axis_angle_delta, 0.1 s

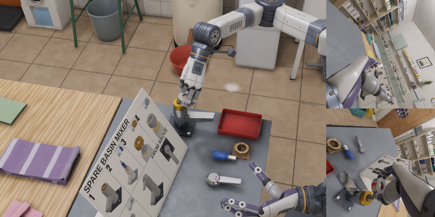R 597 -222 192, 38 -6 -92, 16 99 0, 45, tips 15 18 124, 24 76 125, 6 79 125, -10 41 57, -21 40 52. L 520 233 337, 72 -67 15, -69 -70 18, 96, tips 15 12 123, 21 -106 124, 4 -106 125, -13 -107 122, -28 -104 102. Camera 685 781 1218, 0 -68 -73, -99 8 -7

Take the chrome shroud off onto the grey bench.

right position: -1.8 3.5 -4.0; rotation: 0.00 0.00 -1.00 4.6; gripper: 3.0; thumb: 0.4 4.2 -1.6; index: -0.3 -2.4 -0.6; middle: 0.0 -2.4 -0.8; ring: -0.1 0.1 -0.1; little: 0.0 0.1 -0.1
left position: 0.0 0.0 0.0; rotation: 0.25 0.72 -0.65 0.1
